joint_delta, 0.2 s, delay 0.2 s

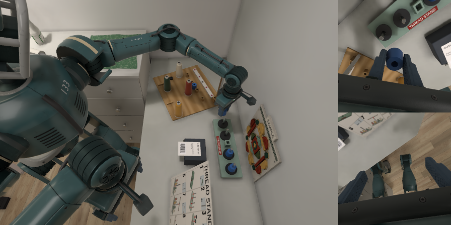R joints 112 32 -87 105 -68 99 -105, 399 -99 374, 0 0 -100, 0 -100 0, 110. L joints 90 49 -99 67 94 -83 -9, 555 382 174, -1 0 -100, -43 -90 1, 30. Torso joints 279. Base. Camera 553 -143 858, -26 51 -82, 91 41 -4

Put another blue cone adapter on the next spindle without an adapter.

R498501499502499498501500 L438377514336496542426495 T502 B500500500
